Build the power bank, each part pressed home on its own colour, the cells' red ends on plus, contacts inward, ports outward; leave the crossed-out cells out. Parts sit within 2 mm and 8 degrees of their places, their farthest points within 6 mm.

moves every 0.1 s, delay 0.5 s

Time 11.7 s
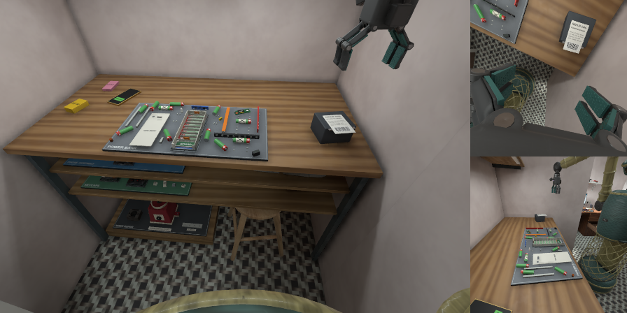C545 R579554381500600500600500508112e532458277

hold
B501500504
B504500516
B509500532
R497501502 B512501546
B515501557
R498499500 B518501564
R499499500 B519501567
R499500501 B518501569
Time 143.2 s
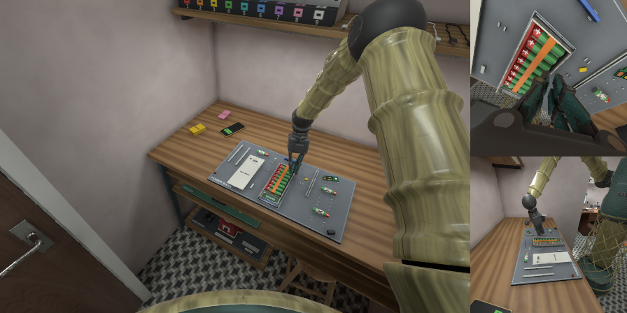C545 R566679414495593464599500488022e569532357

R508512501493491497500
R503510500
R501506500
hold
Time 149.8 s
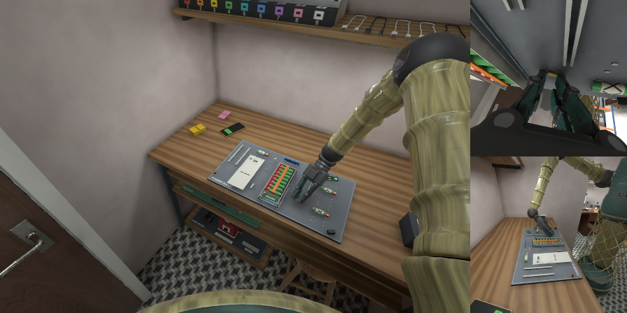C545 R568692384445570455564500423025e596544356

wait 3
R500499501497500505500
R501499502493500509500
R503500502490500512500
R504500502489500514500
R503500502489500514500
R503500502490501513500
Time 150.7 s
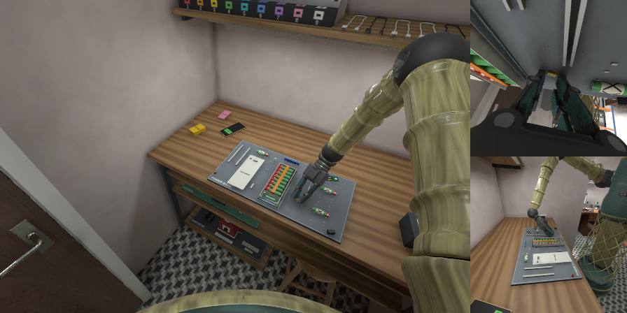C545 R568692384445571455564500423022e596544356

R501500501493501509500
R501500500496500505500
R500499500498500503500
hold
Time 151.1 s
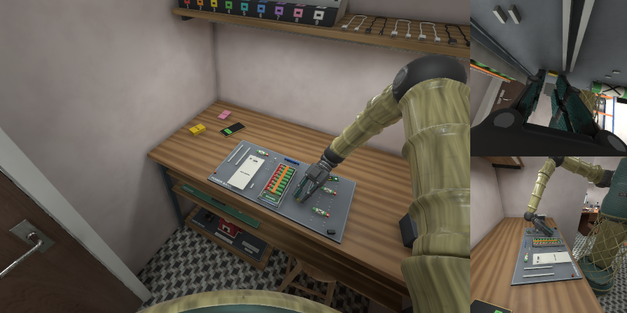C545 R569692385435554446564500423022e602556356

hold
hold
hold
R499501499
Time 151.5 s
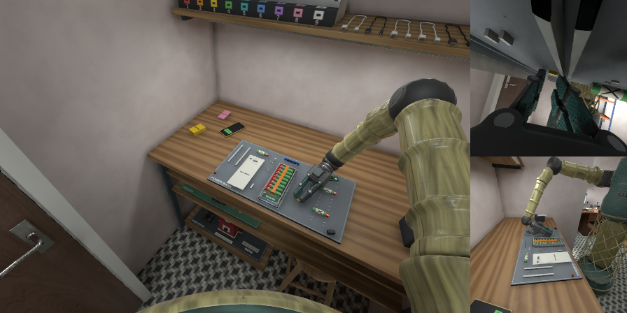C545 R570692386429538441564500423022e605567357

hold
R499501499
R500500499500501499488
hold
R500500500500500500500
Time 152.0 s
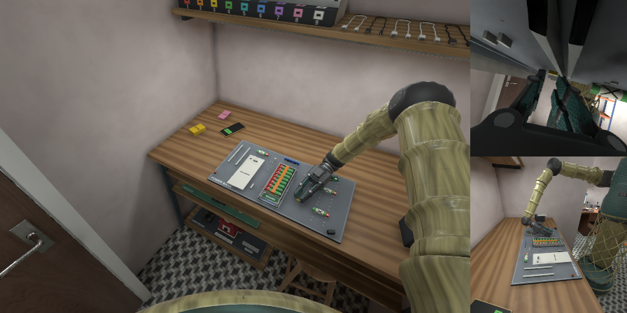C545 R570692386428537441563500423022e606568357

hold
R499500500
R499500500500500500495
R499500500500500500504
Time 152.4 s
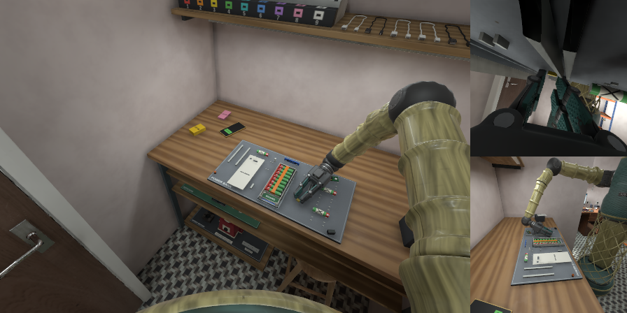C545 R570692386428538442563500422017e606568357

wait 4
R498497499504500496500
R497494498507500492500
R497493497509500488500
R496494497511500486500
R496496497512499485500
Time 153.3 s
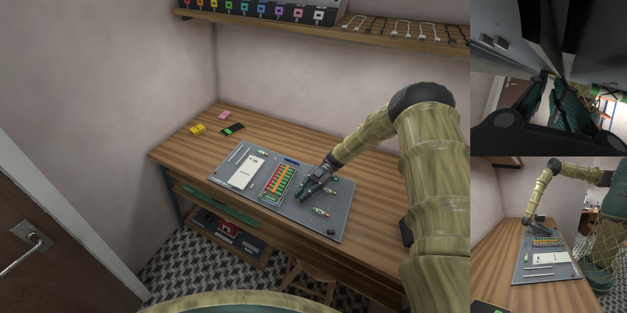C545 R570692386428537441563500422015e606568357

R496498497512499485500
R497499497512500485500
R497499497512500485500
R496499497511500485500
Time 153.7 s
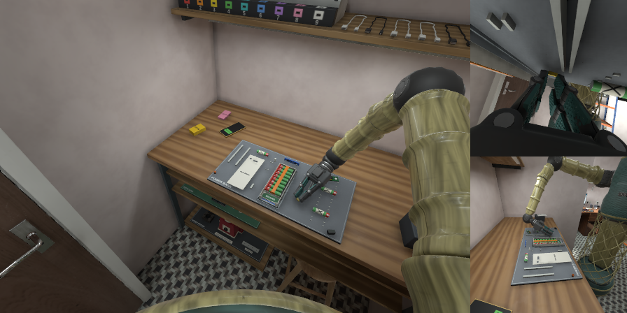C545 R569691385432549446563500422015e604557356

R496500497511500484500
R496501498512500485500
R497501498512499485500
R497502497511500485500
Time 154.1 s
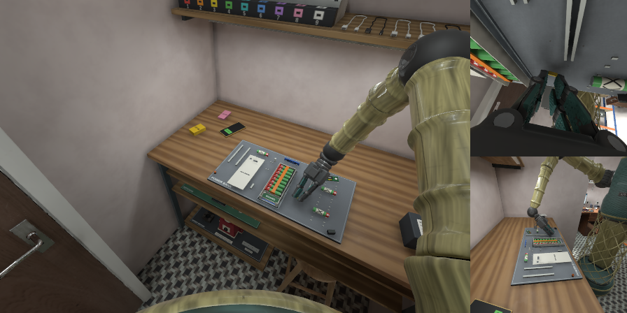C545 R568690384446572457563501422015e597540354

R497503497511500485500
R497503498512500485500
R497504498512500485500
R497504498511500486500
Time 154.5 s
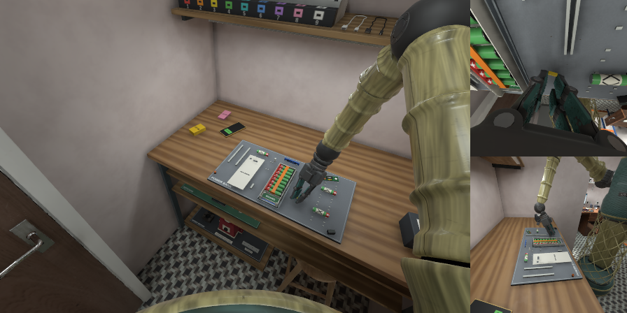C545 R566690383464589472563500422015e585527352

R497503498509500487500
R497502498507500491500
R498501499504500495500
hold
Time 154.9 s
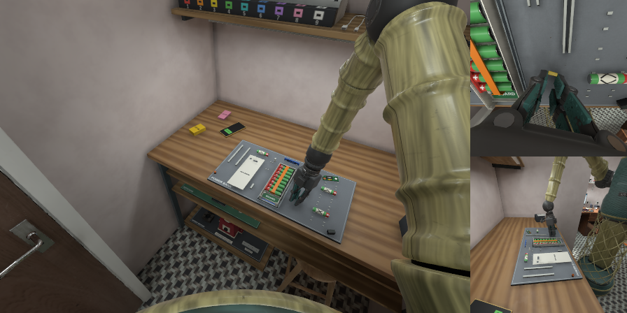C545 R565692382486598489563500422015e569520352

hold
hold
hold
hold
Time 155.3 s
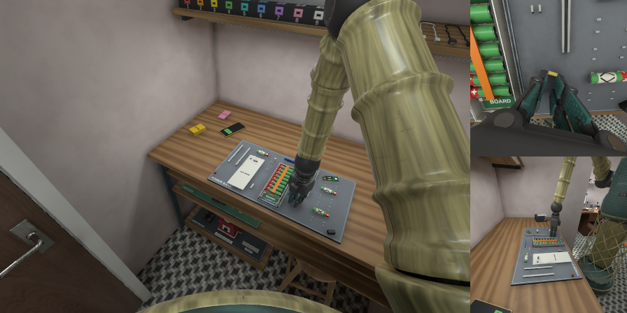C545 R564693381504600503563500422015e552518351

hold
R500502500
R500504500
R499504500501500499500
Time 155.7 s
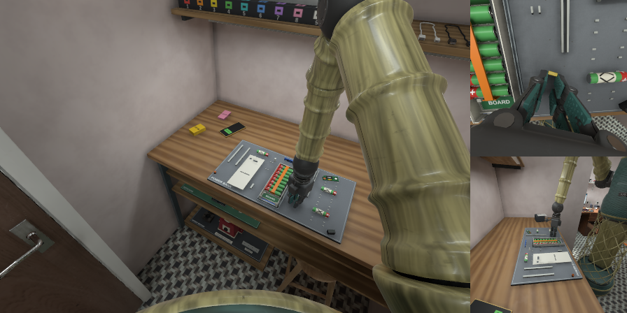C545 R564693381505600504563500422015e549518351

hold
R499501499
R500500499500500500510
R500500500500500500507
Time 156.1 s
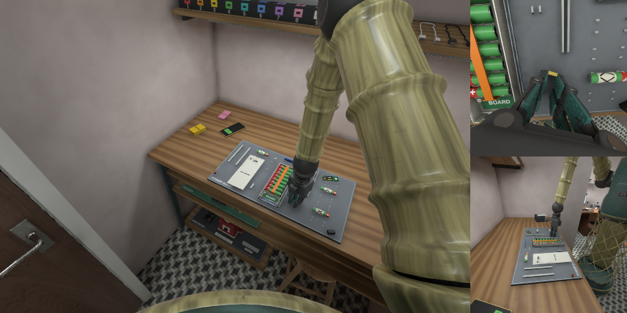C545 R564693381505600504563500422015e550519351

hold
hold
hold
hold
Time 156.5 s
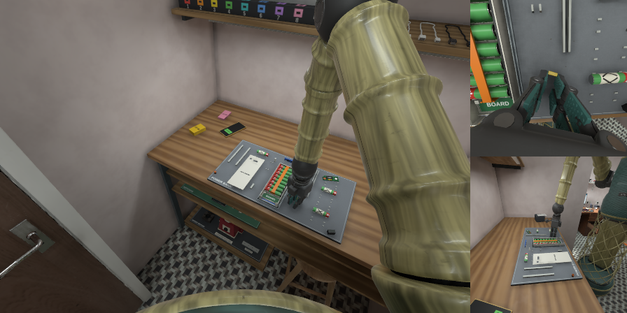C545 R564695381506600505563500422015e549520352

hold
hold
R500493500
R500485499
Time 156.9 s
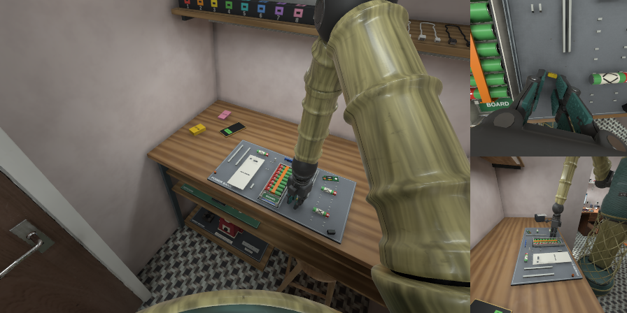C545 R564695381506600505563500422022e549520352

R500477499500498500500
R500473500500494500500
R500477500500485499500
R501485501501476499500
R501491501501472499500
R501494501501471499500
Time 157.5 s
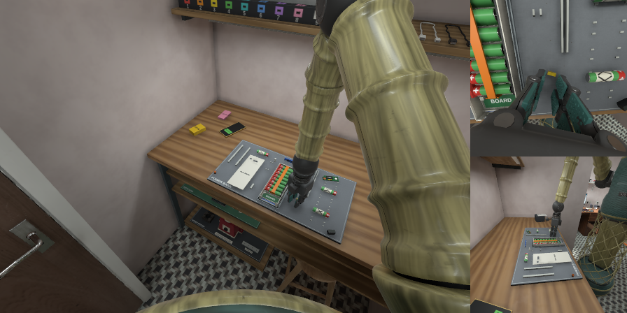C545 R564690381506600505564500423022e548517350

R500496501501470499500
R500497501502470499500
R501498501502471500500
R501498500502471500506
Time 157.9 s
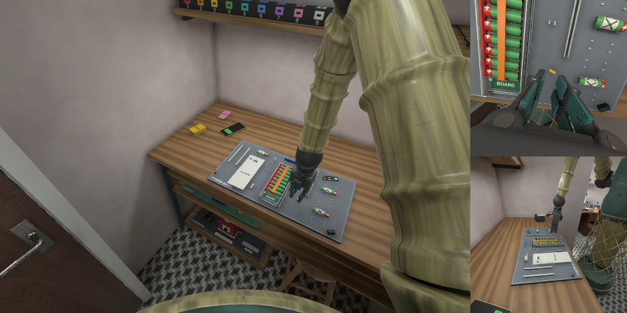C545 R565682382505600508582500443022e551508345

R501499500502471500500
R500499501501471500500
R500499501501470500500
R501499501502471501500
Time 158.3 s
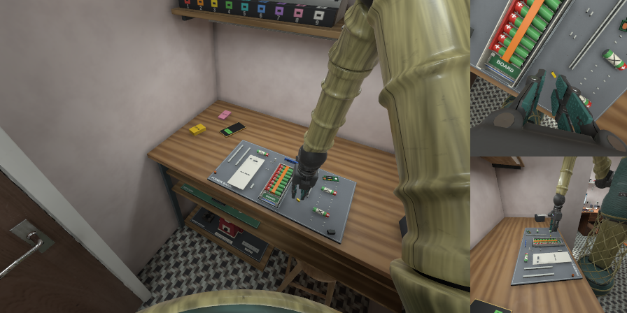C545 R565680382502599512599500485022e559506344

R501500500502471501500
R500500500501471501500
R500500501501471501500
R500500501501471502500
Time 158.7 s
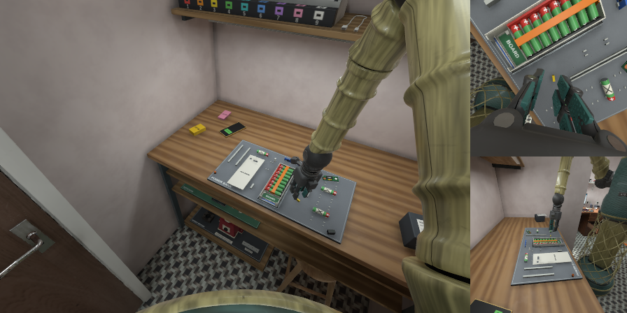C545 R565679382496599514595500530028e570506343

R501500500501471502500
R501500500501471502500
R500501500501470502500
R500501500500470502500
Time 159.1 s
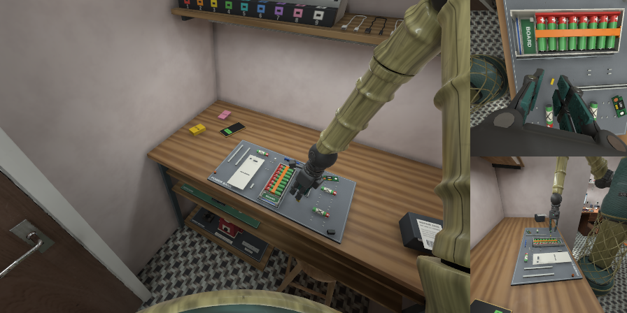C545 R565679383489599513572500569028e584507342

R501501500500471502500
R501502500500471502500
R500502501500471502500
R499503500499471502500
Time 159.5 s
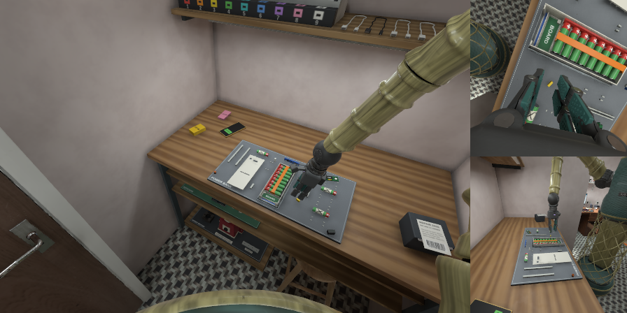C545 R565679383481598507534500594028e603512338

R500503500499471502500
R500505500499472502500
R500507500500476502500
R500509500500481501500
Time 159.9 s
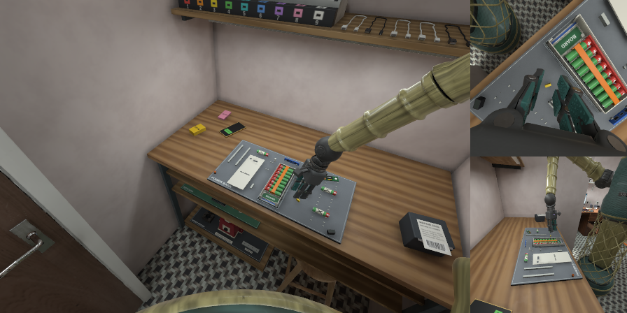C545 R566680383477597498489500599028e623523334

R500507500500489500500
R499505500
R499502499500500500500
hold
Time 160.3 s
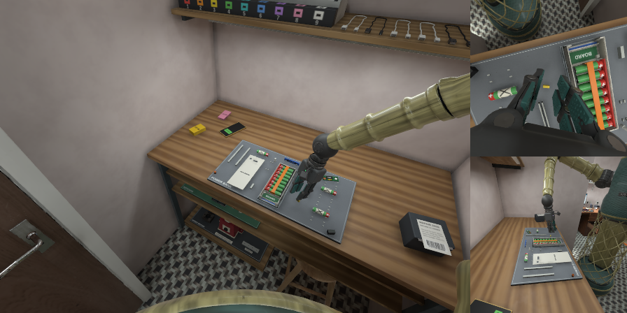C545 R566682383478597487448500586028e633534333

hold
hold
hold
R499505500
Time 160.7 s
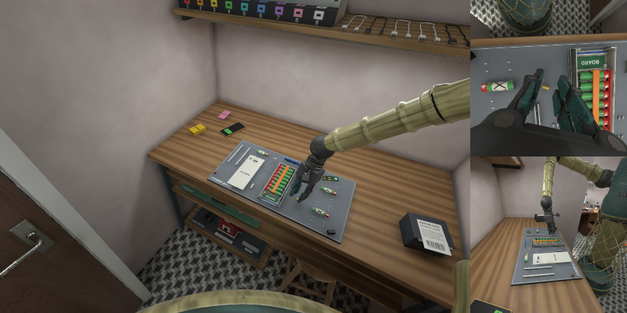C545 R566685383479596484437500578028e633539334

R499512500
R499515500
R500515499
R500510499
R499505499
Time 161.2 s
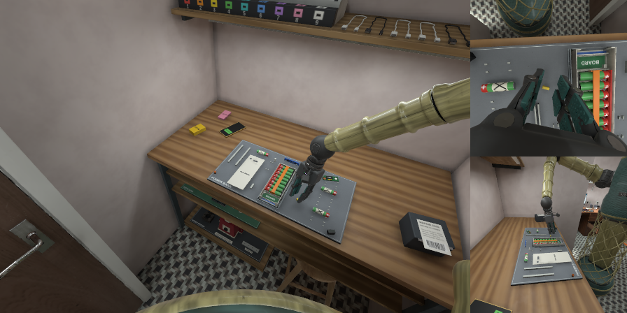C545 R566685383479596484437500578028e633539335

R499502500
hold
hold
R500499500500500500479
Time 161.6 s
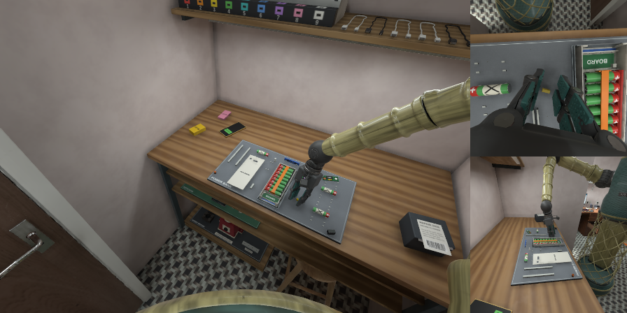C545 R566692383479596483437500578028e632543337

hold
hold
R499500499
hold
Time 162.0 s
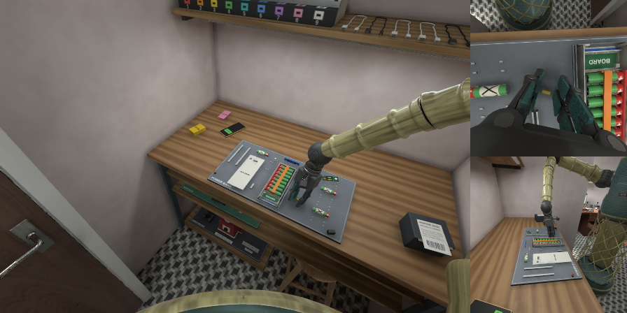C545 R566693383479596484437500578028e631544338

hold
R500500500
hold
hold
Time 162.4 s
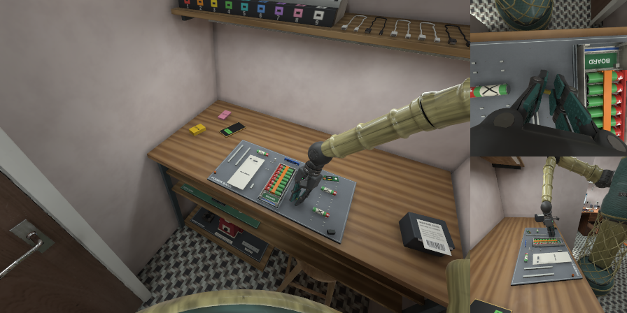C545 R566693383479596484437500578015e632544338

R499494500
R500487500
R501477500500499500500
R503470502500498500500e511486486
R512473508500494500500
R522482514499489500500
R529492518499485500500
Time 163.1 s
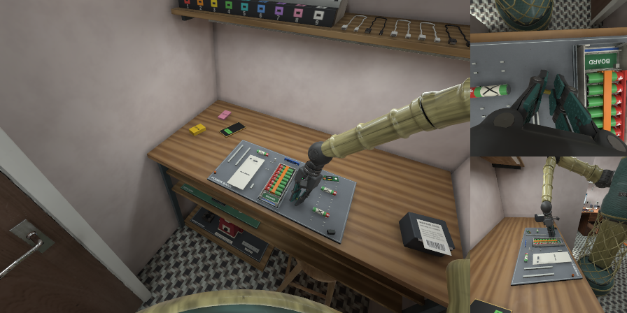C545 R566692383479596484437500578015e632543337

R533498521500483500500
R534501521500483499500
R534499522501483499500
R533500521501483500500
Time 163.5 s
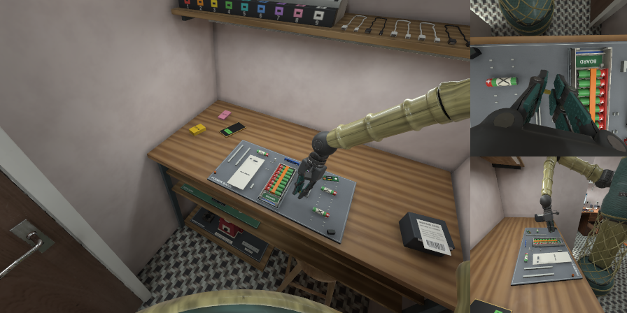C545 R569681385480597483434499575015e636538332

R534500521500483500500
R535500522500483499500e501512503
R534501521500483499500e501513503
R530502519500484500500
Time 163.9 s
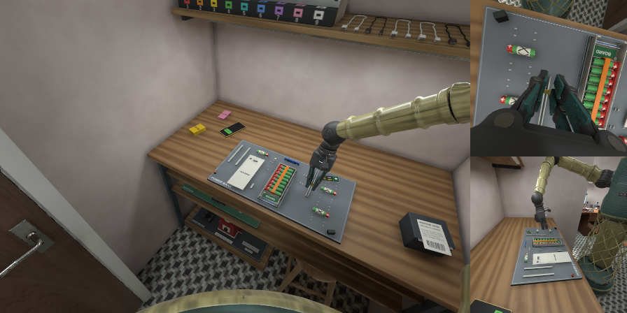C545 R583679394484596478417499556015e640543330

R526505517501486499500
R517513512501491499500
R507519506501496500500
R502520502
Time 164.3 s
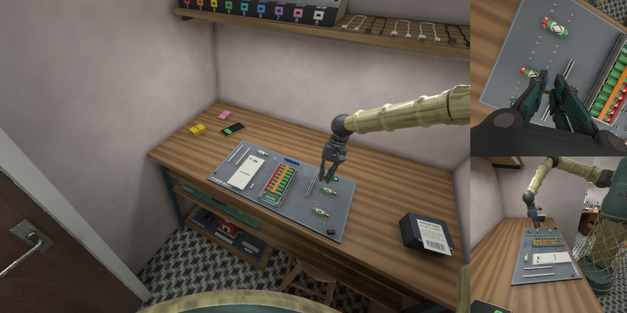C545 R598679404490596475406499533015e642549331

R500515500
R500509499500500499500
R499504499
hold
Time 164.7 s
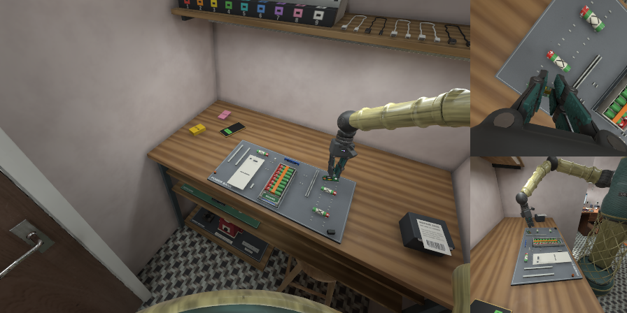C545 R610682411496596474401499513015e640554334

hold
hold
hold
hold
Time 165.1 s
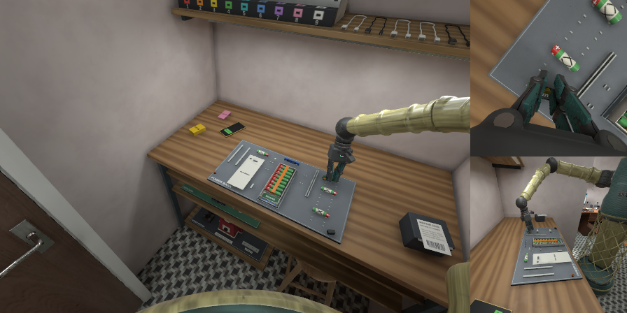C545 R611689412496597474401499512015e639558336

R499501500
R499503500500499500500
R500503500
R500503499
R499504499
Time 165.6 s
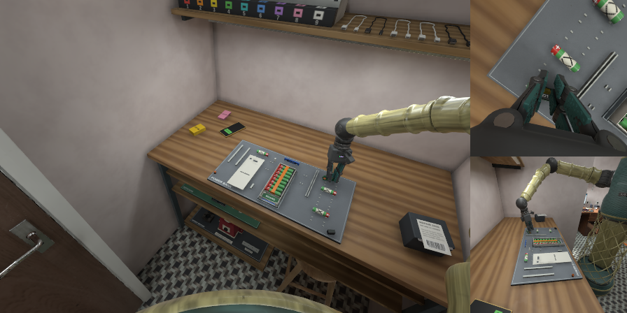C545 R611690412496597474401500512015e639558336

R499505499
R499506499
R499508499
hold
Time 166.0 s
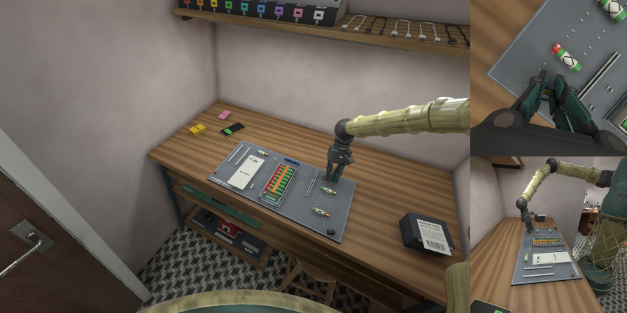C545 R611691412497597474401499511015e638559336

R500508499
hold
hold
R500502499
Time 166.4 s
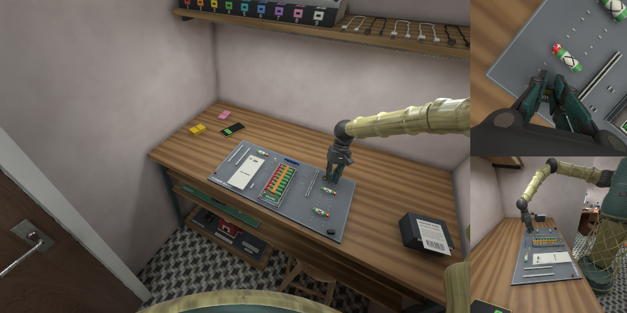C545 R611692412497597475401500511015e638560337

R499493499
R498478499e507490492
R494465497500501500500
R481468493501503500500
R468481488500505499500
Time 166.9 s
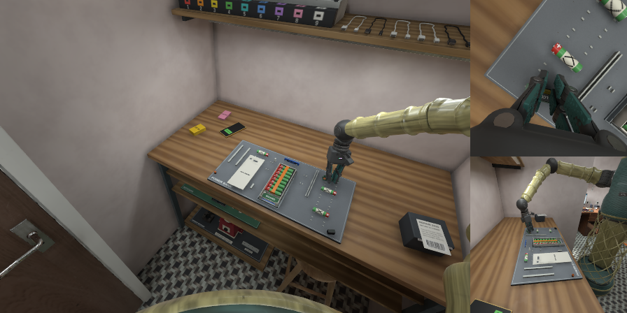C545 R611692412497597475401500511015e638560337

R457492486499507499500
R451498483499508500500
R448500481500508501500e489491506
R448499481500508501500e489494507
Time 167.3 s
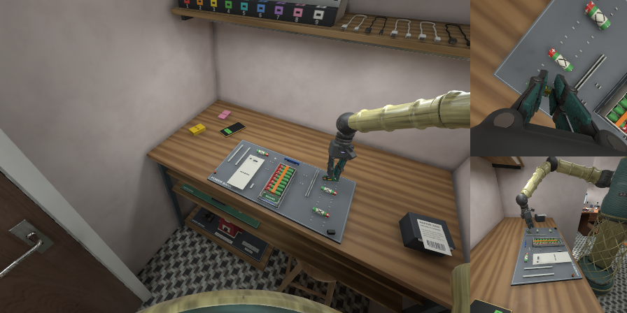C545 R608681411496597475401499513015e640555334

R448499481500508501500
R448500481500508501500
R448500481499509501500
R449499482499509500500
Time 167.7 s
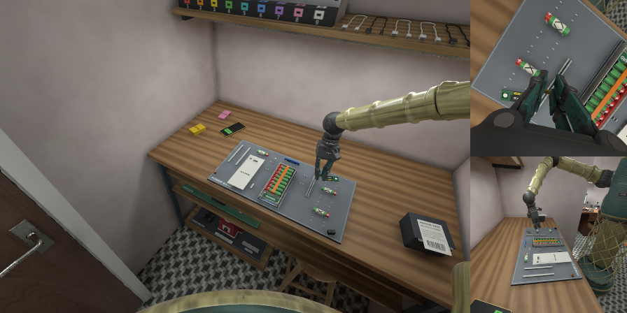C545 R589678403495597475403500523015e637547334

R449499482500508500500
R449500481500508501500e477494512
R455502483500507501500e479497511
R464506487500506501500
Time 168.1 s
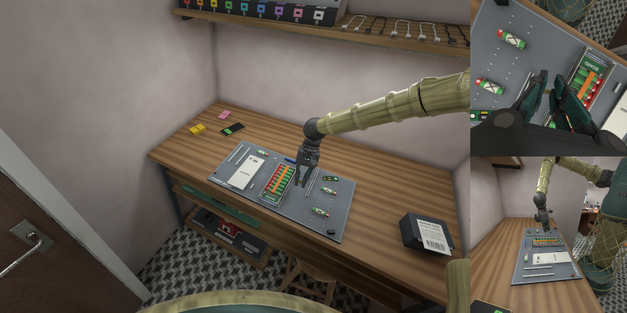C545 R566678395491597476406500535015e630543338

R477511492500504501500
R488514496
R496511499
R500506500
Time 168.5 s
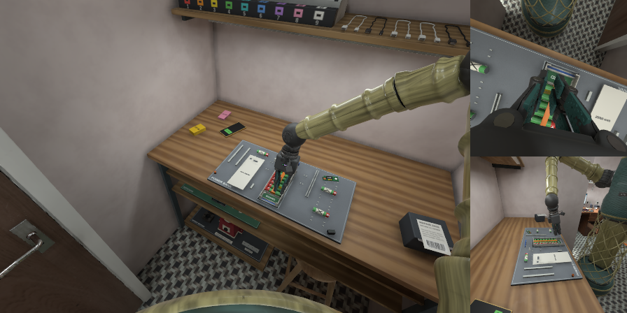C545 R545678387488597477412500547015e619538344

hold
hold
hold
hold
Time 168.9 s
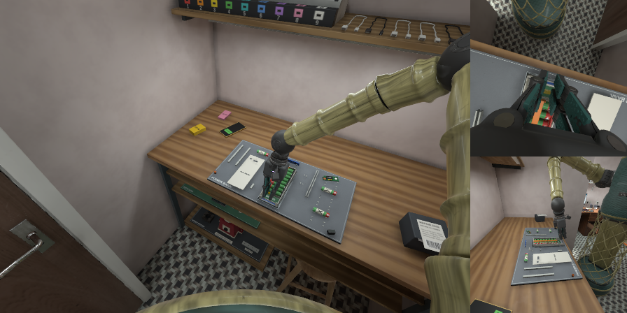C545 R536683383486596477414500551015e611539348

hold
R501494500
R504488501500499500500
R515486506500497500500
R529489510500495500500
R541494515500494500500
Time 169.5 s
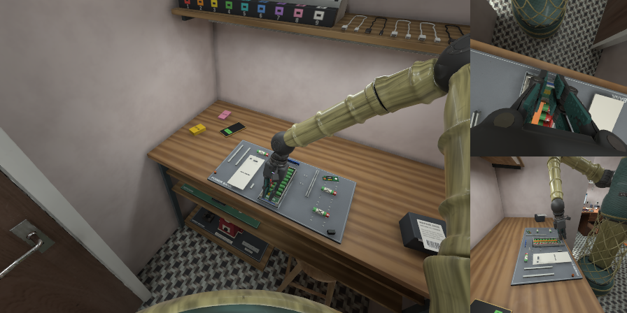C545 R536684383486596477414499551015e611540349

R548498517500492500500e528510487
R549500518500491500500e527512487
R549501518500492499500e523510488
R549500517500492499500e520509489
